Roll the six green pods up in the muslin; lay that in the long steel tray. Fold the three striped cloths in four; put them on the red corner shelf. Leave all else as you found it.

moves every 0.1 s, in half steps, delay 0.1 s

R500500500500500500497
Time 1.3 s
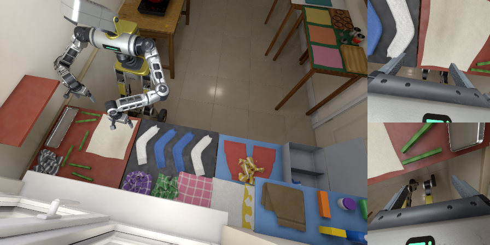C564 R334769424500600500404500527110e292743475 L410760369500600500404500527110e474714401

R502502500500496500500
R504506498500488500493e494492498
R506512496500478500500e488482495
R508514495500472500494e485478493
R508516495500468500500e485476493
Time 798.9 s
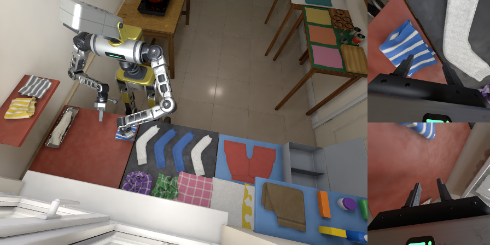C564 R365774385482567428534435432041e316748464 L415787363497600506555507417074e484712377

hold
hold
L502506500
L502514500
L502522502
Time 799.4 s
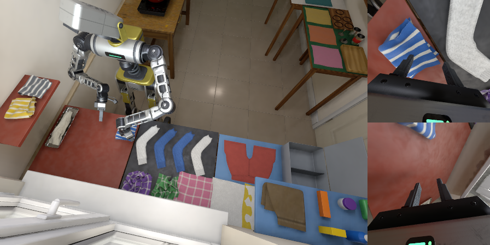C564 R365774385482567428535435432041e316748464 L414789363496600507553508416074e483713377

L502526502
L502522500
L500514500
hold
L500502500
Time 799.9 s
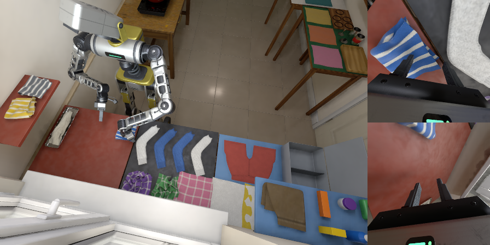C564 R365774385482567428535435432041e316748464 L415795363497600507553508416074e482715378

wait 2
L500502500
L500512500
L500518502
L500508500
hold
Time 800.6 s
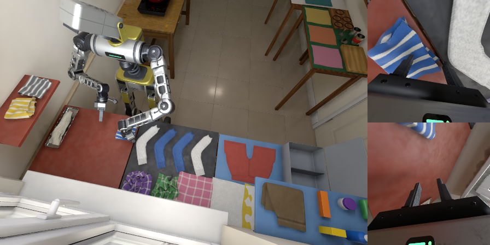C564 R365774385482567428535435432041e316748464 L415797363496600507553508416074e482717378

L500500500
hold
L500504500
L500504500500500500494
hold
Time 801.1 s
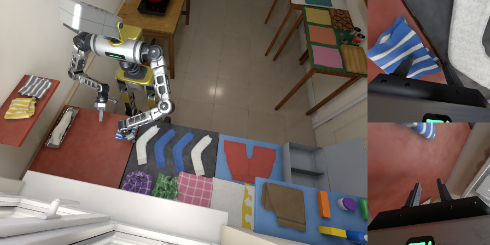C564 R365774385482567428535435432041e316748464 L415797363496600507553508416074e481717378

L500502500500500500492
L500504500
L500504500500500500495
hold
L500504500500500500494
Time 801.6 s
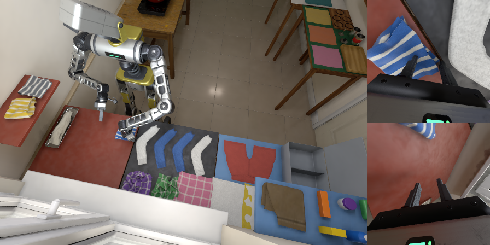C564 R365774385482567428535435432041e316748464 L415798363496600506553507416055e481717378

hold
L500504500502500502494
hold
L500506500502500500495
hold
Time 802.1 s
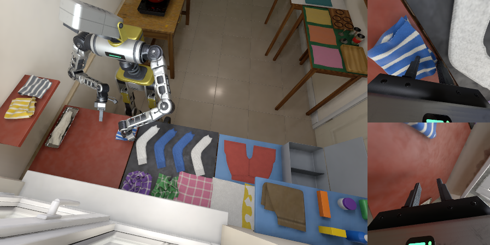C564 R365774385482567428535435432041e316748464 L415798363496600507553508416043e481717378

L500506502502500502493
L500504502
L502504502502500502494
hold
L502506500502500500494
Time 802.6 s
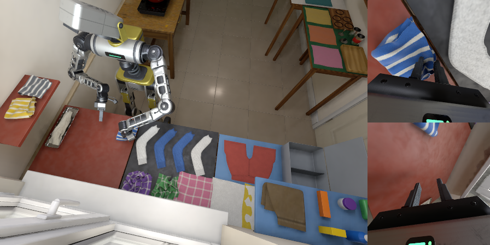C564 R365774385482567428535435432041e316748464 L415798363495600508553510416026e482717379

L500506500502500500500
L502506500502500500494
L502506500502500502500
L502506500502500502493
hold
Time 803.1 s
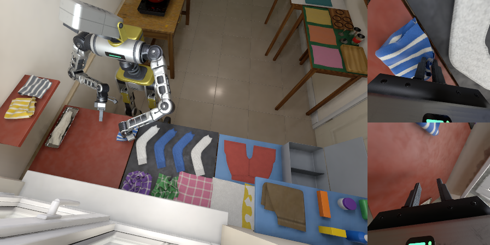C564 R365774385482567428535435432041e316748464 L414798363494599510553512416016e482717379

L502506500502500500500
hold
L502506500502500502494
hold
L502506500502498502494
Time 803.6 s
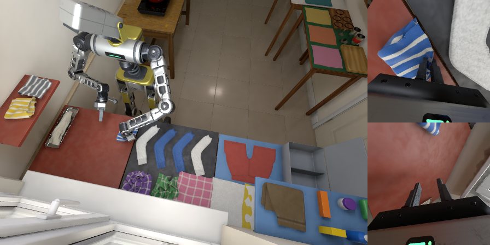C564 R365774385482567428535435432041e316748464 L414798363492599512553515416011e482718379

L502508500502500500494
L504506500502500500495
hold
L502506500
hold
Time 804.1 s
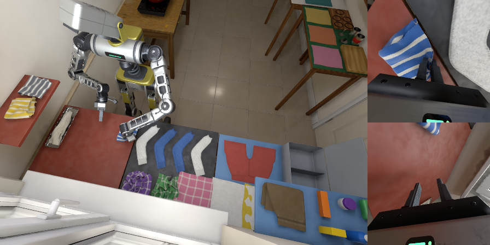C564 R365774385482567428535435432041e316748464 L414798363491599514553517417011e483718379

hold
L502500500498498498500
L502492500496498496500
L500480500494498496500
L498472502494496496500
L498470504496494494500
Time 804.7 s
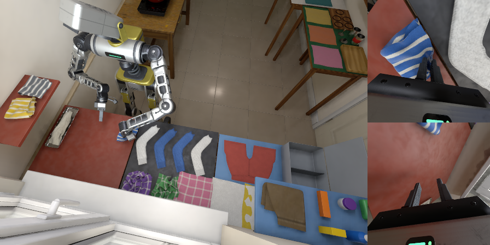C564 R365774385482567428535435432041e316748464 L415795364493599510555512417010e483717379

L498470504496492494500
L496470506496492496500
L495470508496492498500
L495470508498492498500
L495472508498492496500
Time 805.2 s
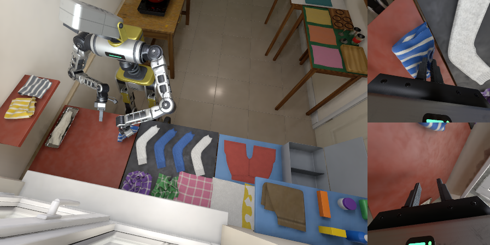C564 R365774385482567428535435432041e316748464 L414786365496600506561507421010e484713377

L495472508498490496500
L493472509496490496500
L494478506
L496486506498496498500
hold
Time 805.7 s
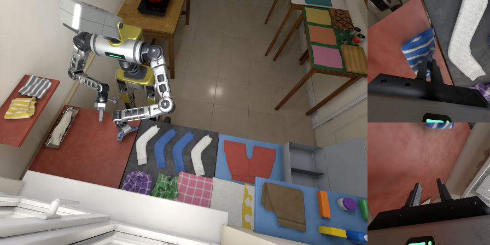C564 R365774385482567428535435432041e316748464 L412780367499600503567503426010e483710376

hold
hold
hold
L504486498500498500500
L510472497500494500500
L516460497502490500500
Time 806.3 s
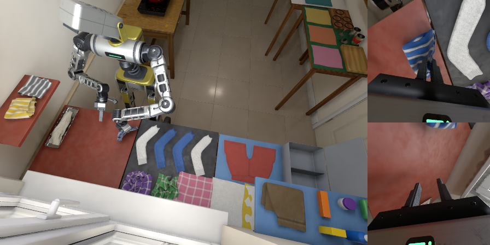C564 R365774385482567428535435432041e316748464 L413777367499600502568502427010e483709376

L520452497502488500500
L522448494500488500500
L522448496500488500500
L522448496502488500500
L520448497502488500500e520468501
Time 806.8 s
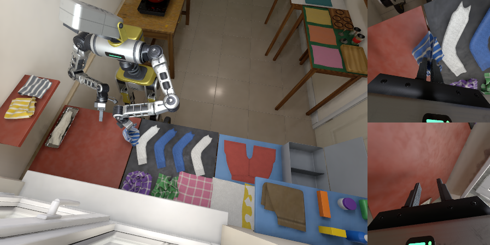C564 R365774385482567428535435432041e316748464 L418763366498600502576503435010e490704376

L520448497500488500500
L522448496500488500500
L522448496502488500500
L520448495502488500500
L520448495500488500500
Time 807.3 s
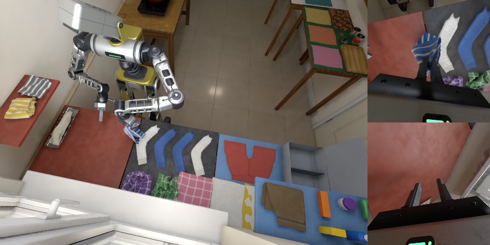C564 R365774385482567428535435432041e316748464 L424749365498600503583504445010e496696377

L522448496500488500500
L522448496502488500500
L520450497502488500500
L516460497500490498500
L510472497500494498500
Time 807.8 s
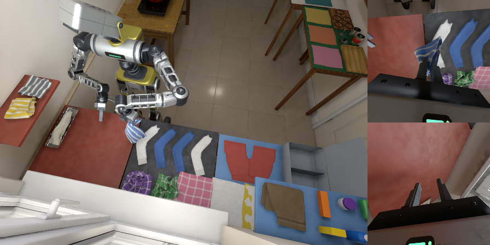C564 R365774385482567428535435432041e316748464 L430735364497600503589504455010e501690379

L506486498
hold
hold
hold
hold
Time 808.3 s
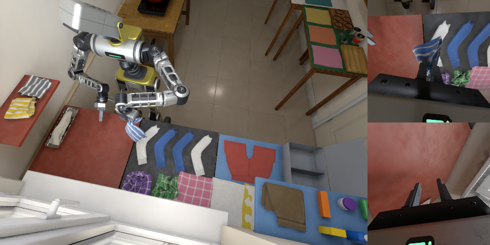C564 R365774385482567428535435432041e316748464 L431732364498600503590503457010e501688379

hold
B500500496
B500500487
B500500476
R498500500 L498500500 B500500466
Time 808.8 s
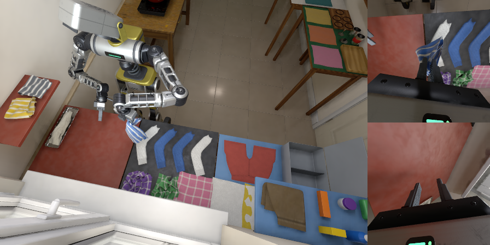C564 R363774386480567428533435431041e316748466 L428732363498600503589503454010e500688378

B500500456
R498500502 L498500500 B500500446
B500500439
B500500433
B500500428
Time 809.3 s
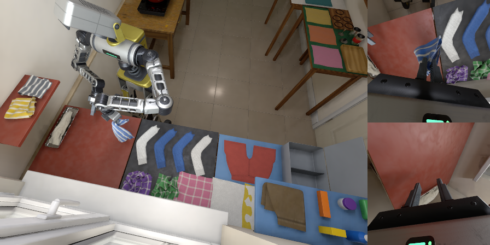C564 R347774398466567433519435426041e317747484 L406732363499600504578503438010e481688364

L498500500 B500500425
B500500423
B500500423
B500500425
B500500430
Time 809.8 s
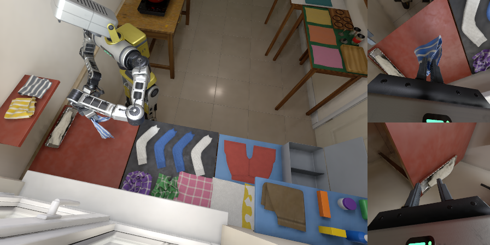C564 R329774421449567446496435424041e325747512 L375732370500600504557503418010e447688349

B500500435
L502500500500500502500 B500500441
B500500449
B500500458
B500500468
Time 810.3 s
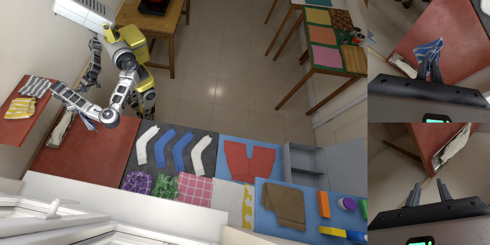C564 R320774442438567459479435427041e337747533 L354732382500600504536503407010e418688345

R500500498 B500500479
B500500490
L502500498
hold
hold
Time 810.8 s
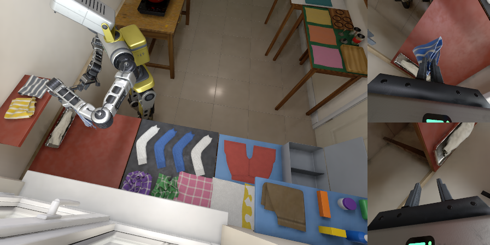C564 R319774447435567463475435428041e342747538 L349732385500600504531503405010e409688345

hold
hold
hold
hold
hold
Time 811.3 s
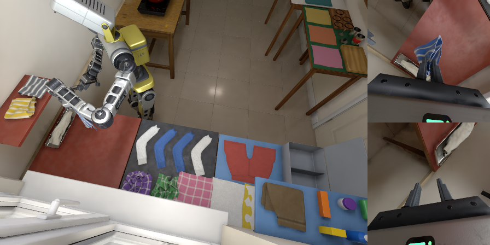C564 R319774447435567463475435428041e342747538 L349732385500600504531503405010e409689345

L497490488500492504500
L496478476498484506500
L493466464497478508500
L491458457497474510500
L490456451497470512500
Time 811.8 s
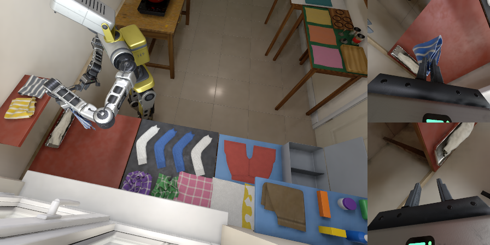C564 R319774447435567463475435428041e342747538 L348726379495600502543504410010e412687344

L490456451497470514500
L490456453497470512500
L490456453497470512500
L490456451497470512500
L492458450497470512500
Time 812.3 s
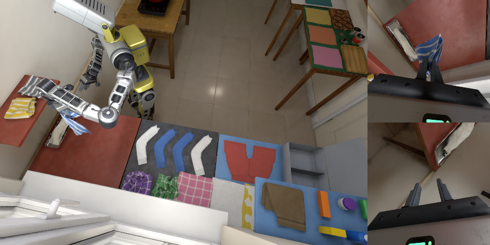C564 R319774447435567463475435428041e342747538 L346714365483598496567509426010e418683343

L492456450497470512500
L492456450497470512500
L492456450497470512500
L490456451497470512500
L488454453497470512500
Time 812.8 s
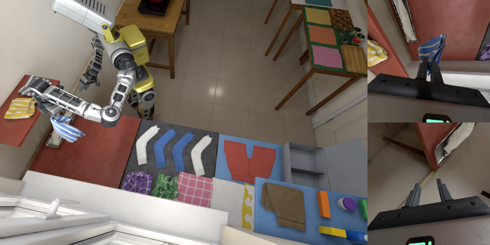C564 R319774447435567463475435428041e342747538 L343702351474596487584516448010e421679342

L485454455497470514500e500480502
L479456463497470516500
L476460472499472520500
L472464478502474522500
L471466482504474524500
